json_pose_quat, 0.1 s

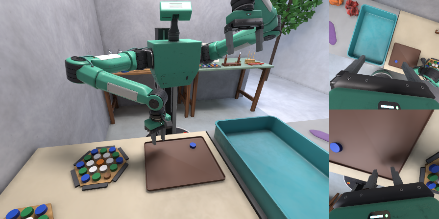R 560 -258 845, -1 0 -100, 36 -93 0, 39. L 620 58 1230, 39 1 -92, -4 -100 -3, 110. Base. Camera 1081 -391 1313, -83 26 -50, 30 95 -1
{"right": {"position": [0.560, -0.258, 0.845], "rotation": [0.000, 0.983, 0.181, -0.004], "gripper": 0.039}, "left": {"position": [0.620, 0.058, 1.230], "rotation": [0.010, -0.980, 0.020, -0.197], "gripper": 0.110}, "base": [0.000, 0.000, 0.000]}

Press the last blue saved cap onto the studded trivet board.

{"right": {"position": [0.573, -0.204, 0.845], "rotation": [-0.001, 0.983, 0.182, -0.002]}}
